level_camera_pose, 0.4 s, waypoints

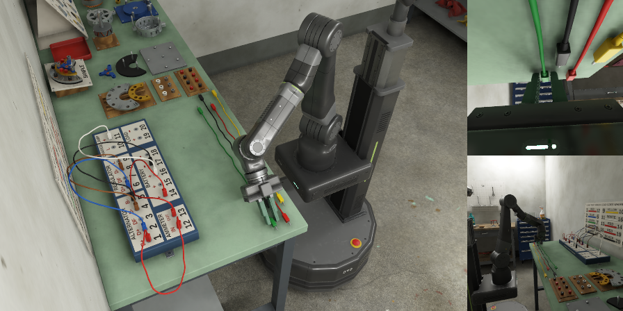R 97 1131 777, 31 71 -63, 90 0 44, 17. Base. Camera 1146, -1 74 67, 100 1 0
R524783444531571437590500544017 B500500500

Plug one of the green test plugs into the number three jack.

R524778444531571437590500544000
